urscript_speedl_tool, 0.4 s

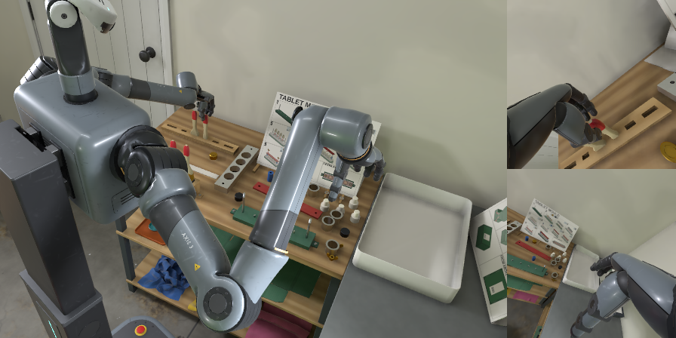R 244 617 695, 0 100 0, 66 0 75, 96, tips 17 -13 122, 29 106 123, 6 107 125, -18 107 121. L -129 1023 1522, 0 100 0, -46 0 -89, 24, tips 17 -27 124, 25 -67 125, 6 -67 125, -13 -40 66. Base. Camera 1161, 4 65 76, 100 -7 0

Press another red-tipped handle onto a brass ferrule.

speedl(in_tool([0.000, 0.000, 0.000, 0.00, 0.00, 0.00]), a=5) # right
rq_move(0) # right
set_thumb([0.000, 0.000, 0.000]) # right
set_index([0.000, 0.000, 0.000]) # right
set_middle([0.000, 0.000, 0.000]) # right
set_ring([0.000, 0.000, 0.000]) # right
speedl(in_tool([0.000, 0.000, 0.026, 0.00, 0.00, 0.00]), a=5) # left
rq_move(255) # left
set_thumb([0.000, -0.014, 0.000]) # left
set_index([-0.002, 0.019, 0.000]) # left
set_middle([0.000, 0.019, 0.000]) # left
set_ring([0.000, 0.000, 0.000]) # left
set_base([0.000, 0.000, 0.000])
